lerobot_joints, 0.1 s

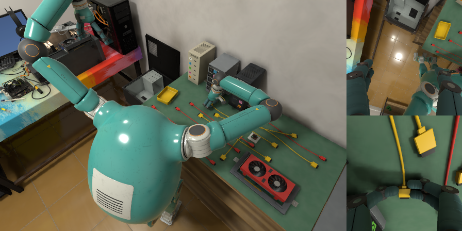R joints 105 73 -78 111 91 -73 -88, 506 -183 799, 6 11 -99, -87 49 0, 17, tips 0 -19 127, 12 13 127, -12 17 129. L joints 47 146 5 83 -35 115 -77, 329 389 1221, 0 0 -100, 0 -100 0, 126, tips 0 75 145, 12 -74 147, -12 -74 147. Torso joints 361. Base. Camera -296 -333 1722, 55 28 -79, 41 -91 -4
{"right_j1.pos": 105.2, "right_j2.pos": 72.7, "right_j3.pos": -78.0, "right_j4.pos": 111.1, "right_j5.pos": 90.9, "right_j6.pos": -73.3, "right_j7.pos": -88.3, "right_grip.pos": 13, "right_thumb_x.pos": 0.0, "right_thumb_y.pos": -18.5, "right_thumb_z.pos": 126.8, "right_index_x.pos": 11.5, "right_index_y.pos": 13.3, "right_index_z.pos": 127.4, "right_middle_x.pos": -11.5, "right_middle_y.pos": 17.2, "right_middle_z.pos": 129.3, "left_j1.pos": 47.3, "left_j2.pos": 146.3, "left_j3.pos": 4.6, "left_j4.pos": 83.2, "left_j5.pos": -35.4, "left_j6.pos": 115.2, "left_j7.pos": -77.0, "left_grip.pos": 100, "left_thumb_x.pos": 0.0, "left_thumb_y.pos": 75.1, "left_thumb_z.pos": 145.4, "left_index_x.pos": 11.5, "left_index_y.pos": -74.1, "left_index_z.pos": 146.5, "left_middle_x.pos": -11.5, "left_middle_y.pos": -74.1, "left_middle_z.pos": 146.5, "t1.pos": 361.0, "forward.pos": 0.0, "left.pos": 0.0, "turn_left.pos": 0.0}

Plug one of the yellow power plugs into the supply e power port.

{"right_j1.pos": 105.2, "right_j2.pos": 72.7, "right_j3.pos": -78.0, "right_j4.pos": 111.0, "right_j5.pos": 90.8, "right_j6.pos": -73.3, "right_j7.pos": -88.3, "right_grip.pos": 0, "right_thumb_x.pos": 0.0, "right_thumb_y.pos": -8.7, "right_thumb_z.pos": 123.6, "right_index_x.pos": 11.5, "right_index_y.pos": 6.3, "right_index_z.pos": 126.1, "right_middle_x.pos": -11.5, "right_middle_y.pos": 5.3, "right_middle_z.pos": 125.7, "left_j1.pos": 47.3, "left_j2.pos": 146.4, "left_j3.pos": 4.7, "left_j4.pos": 83.2, "left_j5.pos": -35.4, "left_j6.pos": 115.2, "left_j7.pos": -77.0, "left_grip.pos": 100, "left_thumb_x.pos": 0.0, "left_thumb_y.pos": 75.1, "left_thumb_z.pos": 145.4, "left_index_x.pos": 11.5, "left_index_y.pos": -74.1, "left_index_z.pos": 146.5, "left_middle_x.pos": -11.5, "left_middle_y.pos": -74.1, "left_middle_z.pos": 146.5, "t1.pos": 361.1, "forward.pos": 0.0, "left.pos": 0.0, "turn_left.pos": 0.0}
